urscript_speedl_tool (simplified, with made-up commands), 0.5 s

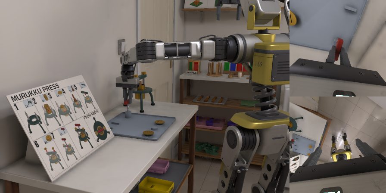R 454 -18 1741, 0 100 0, 96 0 29, 110. L -86 393 1537, 0 100 1, -94 0 34, 15. Base. Camera 486, 0 23 97, 100 0 0

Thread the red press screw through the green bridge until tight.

right: speedl(in_tool([0.000, 0.000, 0.000, 0.00, 0.00, 0.00]), a=5)
right: rq_move(0)
left: speedl(in_tool([0.000, 0.000, -0.073, 0.00, 0.00, 0.01]), a=5)
left: rq_move(255)
set_base([0.000, 0.000, 0.000])
